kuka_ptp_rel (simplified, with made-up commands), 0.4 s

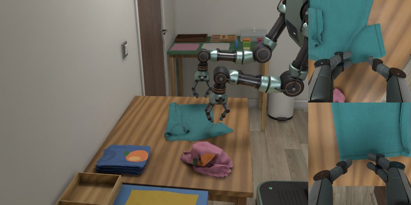R joints 25 -8 71 -4 -93 1, 564 -156 71, 6 7 -100, 100 3 6, 32, tips 0 -25 145, 12 24 147, -12 24 146. L joints 10 -8 94 -2 -99 14, 488 168 80, 8 -10 -99, -97 -24 -6, 32, tips 0 25 145, 12 -24 147, -12 -24 147. Torso joints 826. Base. Camera 533 1762 861, 15 -91 -39, -99 -13 -7

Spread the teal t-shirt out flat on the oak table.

R: PTP_REL {A1 -2.16, A2 -0.21, A3 1.72, A4 -0.99, A5 -2.93, A6 -0.26}
R: GRIP(32.3)
L: PTP_REL {A1 -4.25, A2 0.03, A3 2.28, A4 1.35, A5 -2.48, A6 1.18}
L: GRIP(32.7)
